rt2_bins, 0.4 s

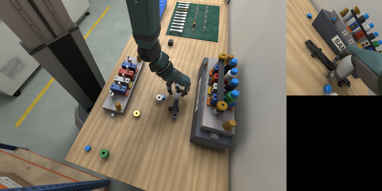R 562 187 22, 11 -11 -99, 87 50 4, 19, tips 15 23 124, 15 71 125, 7 43 74. Base. Camera 679 -115 524, -37 34 -86, 73 68 -5

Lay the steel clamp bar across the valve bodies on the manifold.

0 128 128 128 128 128 128 230 128 134 128 128 123 128 128 128 128 128 128 128
